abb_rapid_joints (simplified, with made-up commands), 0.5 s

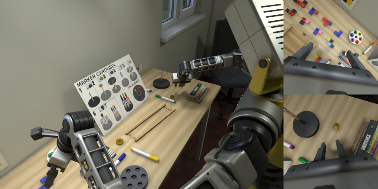R joints 74 58 -87 95 -132 81 94, 524 -390 62, 34 -41 -85, -77 -64 0, 33. L joints 52 70 -31 99 -122 94 45, 490 478 222, 43 25 -87, 50 -87 0, 110. Torso joints 364. Base. Camera 46 621 732, 51 -66 -56, -80 -60 -3
T_ROB_R: MoveAbsJ [74.0,57.9,-87.1,95.2,-132.0,81.0,93.8], v10, fine, tool0;
T_ROB_R: g_MoveTo 32.9;
T_ROB_L: MoveAbsJ [52.5,70.4,-30.5,99.2,-121.8,94.3,44.5], v10, fine, tool0;
T_ROB_L: g_MoveTo 110.0;
Set_torso [363.7];
Set_base [0.0,0.0,0.0];

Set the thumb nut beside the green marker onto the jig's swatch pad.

T_ROB_R: MoveAbsJ [74.9,43.5,-86.2,87.4,-128.5,95.0,113.2], v150, fine, tool0;
